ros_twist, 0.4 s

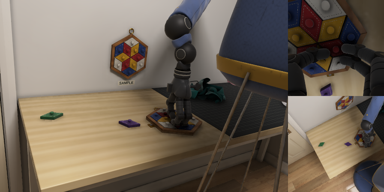R 406 -117 824, -3 0 -100, -85 52 3, 22, tips 0 -25 159, 15 21 160, -15 19 159. Base. Camera -49 601 1216, 62 -71 -34, -72 -69 12

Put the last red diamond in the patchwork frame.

twist: {linear: {x: 0.019, y: -0.014, z: 0.165}, angular: {x: 0.00, y: 0.00, z: 0.00}}
gripper: {position: 0.045}
thumb: {thumb_x: 0.000, thumb_y: -0.025, thumb_z: 0.002}
index: {index_x: 0.000, index_y: 0.038, index_z: 0.005}
middle: {middle_x: 0.000, middle_y: 0.040, middle_z: 0.006}
cmd_vel: {linear: {x: 0.000, y: 0.000}, angular: {z: 0.000}}
